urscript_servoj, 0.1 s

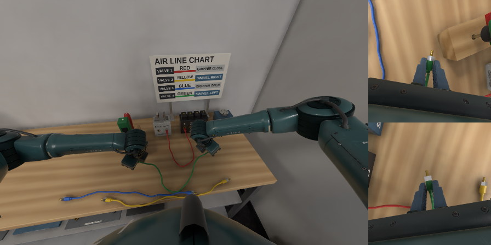R joints 89 16 -114 94 -115 84 -44, 487 -105 78, 31 -35 -89, -77 -63 -2, 14. L joints 71 48 -95 119 -129 95 -29, 410 239 76, 23 33 -92, 96 -26 14, 14. Torso joints 505. Base. Camera 114 5 562, 76 4 -65, 5 -100 0
servoj([1.5490, 0.2804, -1.9875, 1.6464, -2.0050, 1.4686, -0.7675]) # right
rq_move(222) # right
servoj([1.2429, 0.8381, -1.6588, 2.0725, -2.2467, 1.6537, -0.5119]) # left
rq_move(222) # left
set_torso([0.505])
set_base([0.000, 0.000, 0.0000])

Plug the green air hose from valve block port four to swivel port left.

servoj([1.5744, 0.3392, -2.0034, 1.6617, -2.0449, 1.3882, -0.9040]) # right
rq_move(255) # right
servoj([1.2575, 0.7272, -1.6500, 2.0222, -2.2795, 1.6168, -0.5652]) # left
rq_move(255) # left
set_base([0.000, 0.000, 0.0001])
